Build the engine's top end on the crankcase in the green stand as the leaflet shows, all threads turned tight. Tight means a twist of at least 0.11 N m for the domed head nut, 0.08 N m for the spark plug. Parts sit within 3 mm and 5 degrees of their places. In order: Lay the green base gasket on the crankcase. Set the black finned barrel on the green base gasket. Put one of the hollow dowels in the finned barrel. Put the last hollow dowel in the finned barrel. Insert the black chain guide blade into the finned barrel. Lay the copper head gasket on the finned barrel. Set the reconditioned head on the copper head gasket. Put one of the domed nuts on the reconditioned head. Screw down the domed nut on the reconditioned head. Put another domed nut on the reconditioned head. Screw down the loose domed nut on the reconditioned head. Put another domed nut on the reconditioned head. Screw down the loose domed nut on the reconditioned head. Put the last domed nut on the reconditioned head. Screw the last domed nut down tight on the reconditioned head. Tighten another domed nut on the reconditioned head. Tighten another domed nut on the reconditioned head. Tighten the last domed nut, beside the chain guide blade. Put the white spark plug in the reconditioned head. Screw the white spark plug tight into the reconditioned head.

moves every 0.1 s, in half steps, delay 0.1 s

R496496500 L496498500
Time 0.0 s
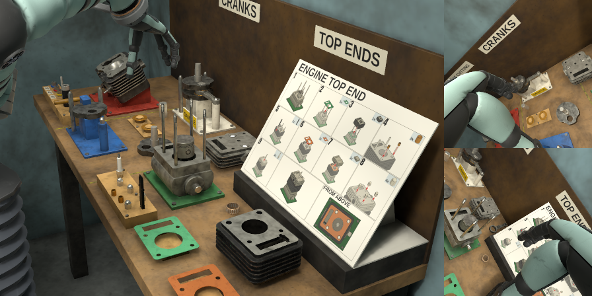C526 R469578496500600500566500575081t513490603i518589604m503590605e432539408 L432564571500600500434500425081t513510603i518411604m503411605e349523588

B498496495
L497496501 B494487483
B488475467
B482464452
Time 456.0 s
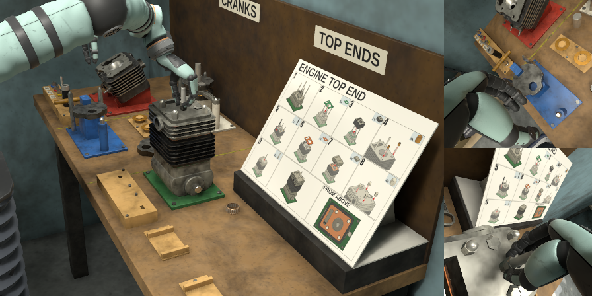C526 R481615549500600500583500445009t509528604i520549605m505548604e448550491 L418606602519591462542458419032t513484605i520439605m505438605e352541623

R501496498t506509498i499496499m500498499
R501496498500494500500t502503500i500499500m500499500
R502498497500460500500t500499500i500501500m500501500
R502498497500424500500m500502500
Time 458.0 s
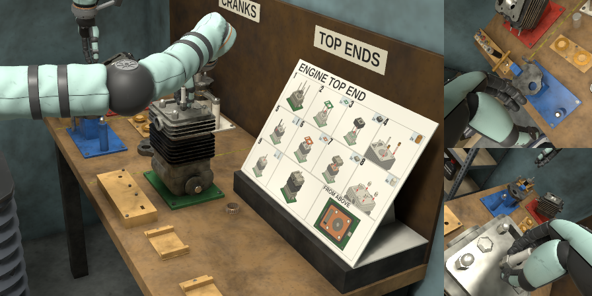C526 R481615550499600500438500579014t513526604i520554605m505551605e461578471 L419606602519591462542458419032t513484605i520439605m505438605e352541623

R498496492498604499500t501506499i500497499m500498499
R498496492501608498500t501511497i499494499m500495498
R498496496503608499500t501512496i499493498m500494497
R497498501503610499500i499492498m500494498
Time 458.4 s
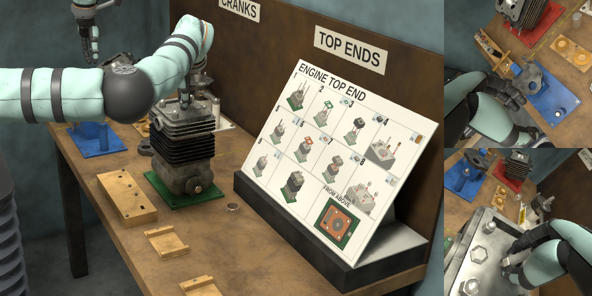C526 R482615549501600499499501600010t513529604i520553605m505549605e463575457 L419606601519591462542458419032t513484605i520439605m505438605e352541623

R497496501501610498500
R497496501500608500500t502511497
R497496501501610498500
R498496499501610498500t503512496i499495498
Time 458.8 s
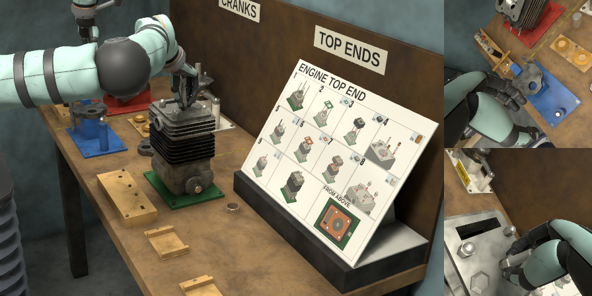C526 R481615549499600499573501568008t512528604i520550605m506547604e462564458 L419606601519591462542458419032t513484605i520439605m505438605e352541623

R497496501499610497500
R497496501498610499500t504511497i499496499m499498499e462454606
R500496500498610499500
R500494500498594499500t503509497i499497499m500498499
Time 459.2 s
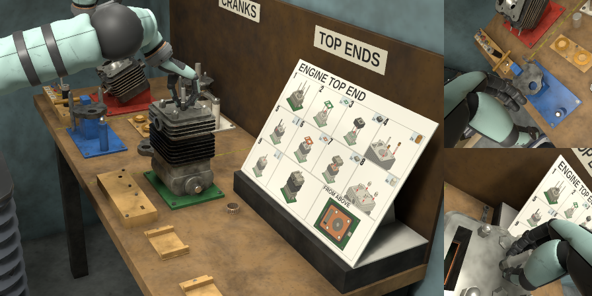C526 R481615549500600500600501491008t511528604i520550605m505547604e456554477 L419606601519591462542458419032t513484605i520439605m505438605e352541623

R500496500498518499500t501503499i500499500m500499500
R503496499498436499500t501500500i500501500m501500500
R502496497500398500500t501499500i500501500m501501500
R500498496499390502500t501499500i500502500m500502500
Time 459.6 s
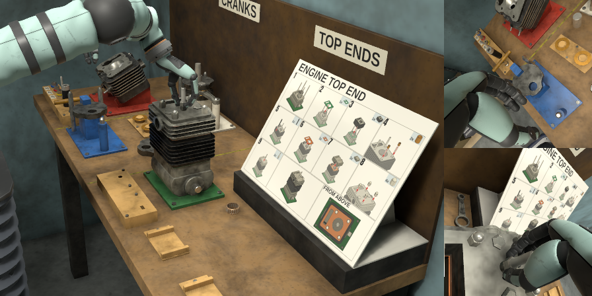C526 R481615549500600500597499476011t511526604i520551605m505548605e454553482 L419606602519591462542458419032t513484605i520439605m505438605e352541623

R499498497499388502500t500499500i500503500m500503500e531544406
R500496500500388500500t500496500i500506500m500508500
R498496499500390500500t500495500m500509500
R499496497502390501500t501496500
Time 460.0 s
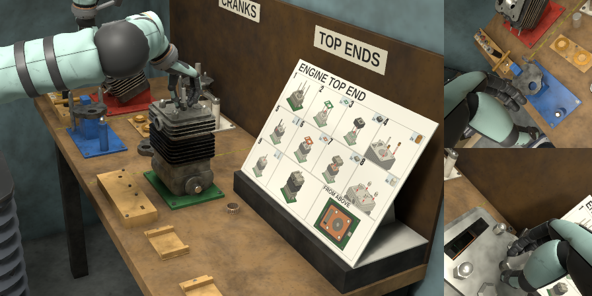C526 R481615549500600499583500556017t511523604i520554605m506551605e461561462 L419606602519591462542458419032t513484605i520439605m505438605e352541623

R501498498501388503500t501499500m500503500
R501498498502388501500t501505500i500498500m500498500
R500496500502390501500t501507500i500496500m500496500
R499496502502392501500i500496500
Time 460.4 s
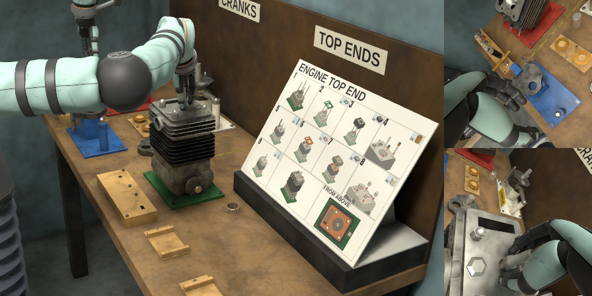C526 R481615549500600499514501599024t512521604i520557605m505557605e463572455 L419606601519591462542458419032t513484605i520439605m505438605e352541623

R497498501502390501500t500505500i500496500m500496500
R496498500502404501500i500496500m500496500
R496496500500482500500t500499500i500499500m500501500
R498496496498566499500t500504499i499498499m500500499
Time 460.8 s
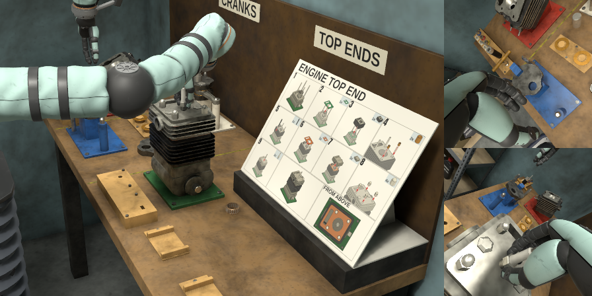C526 R481615549500600500439500579013t513527605i520553606m505552605e461579470 L419606602519591462542458419032t513484605i520439605m505438605e352541623

R498496492499604497500t501510497i499496499m500498499e511474419
R497496493501610498500t501513495i499495498m500495498
R498496496503610499500t502511496i499494498
R497498501501610498500t503510497i499491497m500496499
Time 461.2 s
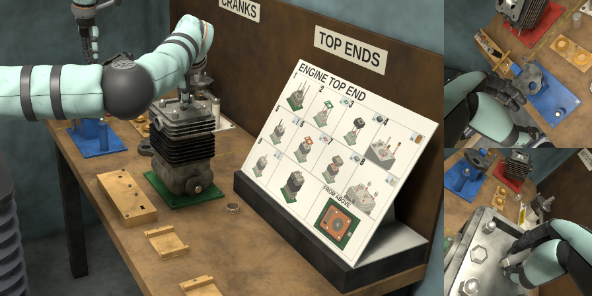C526 R481615549500600499499501600009t512530604i520553605m505551604e463573456 L419606601519591462542458419032t513484605i520439605m505438605e351541623

R497496501501608498500
R497496501503610499500i499492498m499498500
R497496501501610498500t503511496
R497496501500610500500
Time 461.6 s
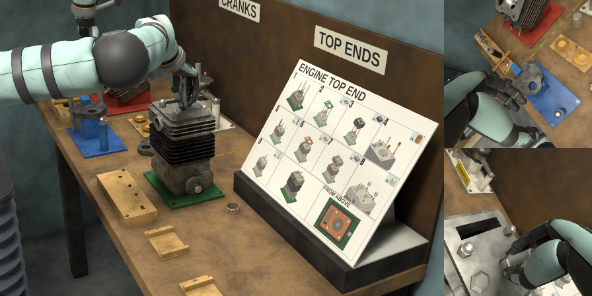C526 R481615549500600499574500568008t511529604i520551605m505548603e461561459 L419606601519591462542458419032t513484605i520439605m505438605e352541623

R499496502500610500500t505512496i499494498e471456595
R499496502499610497500
R500496500498610496500
R500494500498602499500
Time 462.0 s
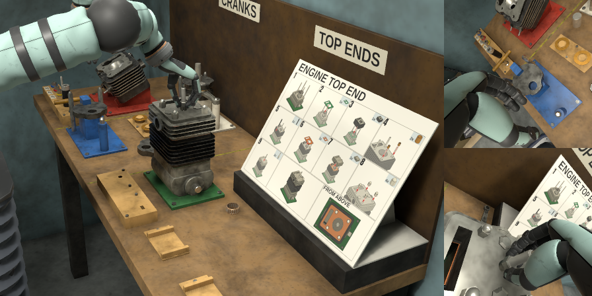C526 R481615549500600501600500491008t510528604i520550605m505548603e455552478 L418606601519591462542458419032t513484605i520439605m505438605e352541623

R500494500500564500500t507513496
hold
R501496498500504500500
Rt508513496
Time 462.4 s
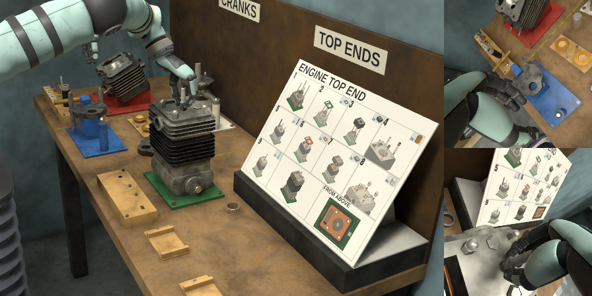C526 R480615549501600500584500445008t510528604i520550605m505548604e449550491 L418606602519591462542458419032t513484605i520439605m505438605e352541623

R499498497
hold
hold
Ri498495498
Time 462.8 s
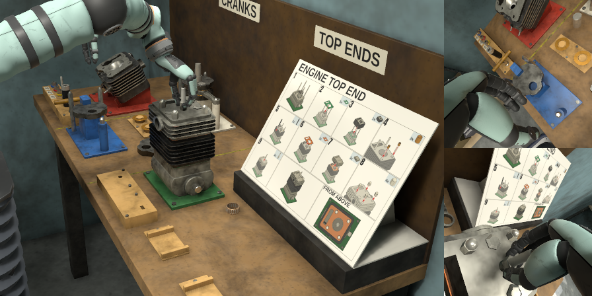C526 R480615549501600500583499445008t511528604i520550605m505548604e448550491 L418606602519591462542458419032t513484605i520439605m505438605e352541623

Rt506511497
Rt503505499i500498500m500500499
R501496498t499500500i501500500m500501500
Rt500499500i501501500m500502500
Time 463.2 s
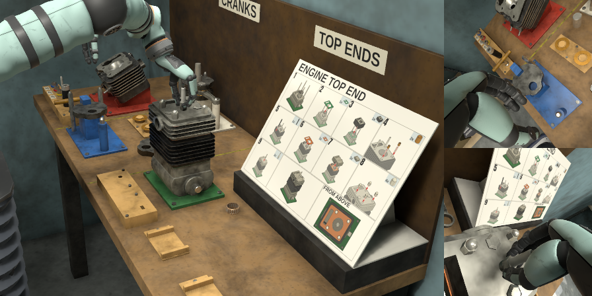C526 R480615549501600500583499445009t511528604i519550605m505548603e448550491 L418606602519591462542458419032t513484605i520439605m505438605e352541623

R501498498499500502500t500499500i500502500m500502501
Rt501499500i500503500m500503501
Rt501496499i500505500m500505500
Rt503496500i500505500m500506501
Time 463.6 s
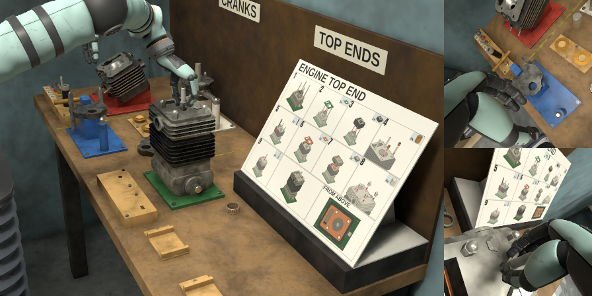C526 R481615549501600500583499445014t509525604i520552605m505550604e448550491 L419606602519591462542458419032t513484605i520439605m505438605e352541623

Rt503496500
Rt502498500m501503501
R498496496500498500500i500501500
R498498496500462500500m501502500
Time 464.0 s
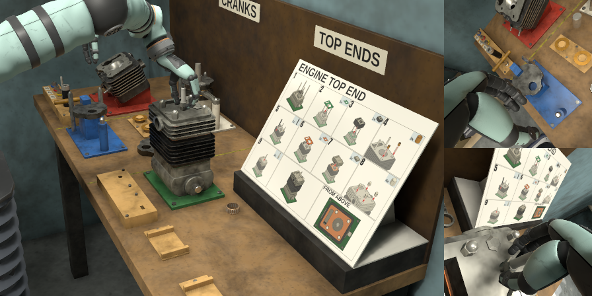C526 R481615549500600500583499445023t512521604i520557605m505556605e448550491 L419606602519591462542458419032t513484605i520439605m505438605e352541623

R499498497500418500500
R500498496502398501500
R500496496501392503500
R500496496499390502500
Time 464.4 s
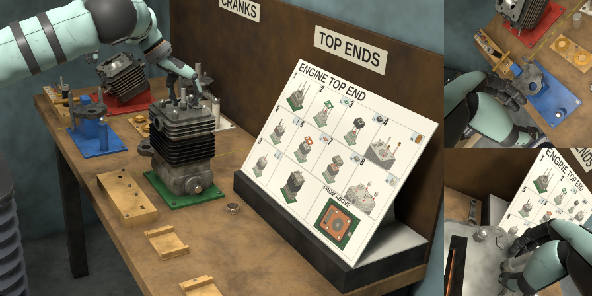C526 R481615549500600499600500492025t513521604i520558605m506558605e455552478 L419606602519591462542458419032t513484605i520439605m505438605e352541623

R499498497502390501500
R500498500502390501500
R500498500502390501500
R500498500502392501500
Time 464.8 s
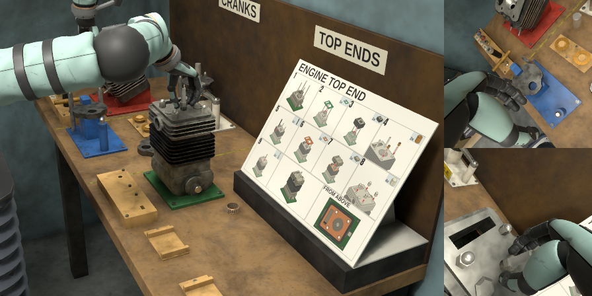C526 R481615549500600499572501569025t513521604i520558605m506558605e461562459 L419606601519591462542458419032t513484605i520439605m505438605e352541623

R501496498502392501500m500499500
R500496500501390503500t500504500i500496500m500496500
R497498501501390503500
R497498501502390501500i500496500m500496500
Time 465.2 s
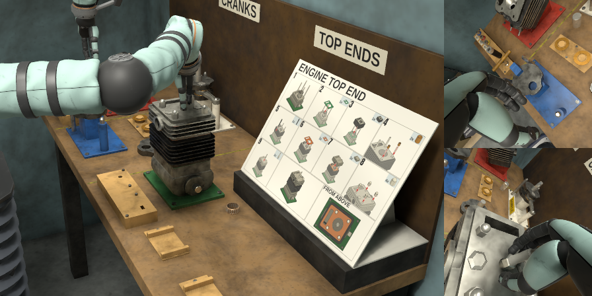C526 R481615549500600498498502600023t513521604i520557605m506557605e463573457 L419606601519591462542458419032t513484605i520439605m505438605e352541623

R497498501502396501500t500503500i500496500m500496500
R496496500500466500500i500501500m500496500
R497496498499554497500t500503500
R498496492499598497500t500501500i499499500m499500500e511474419
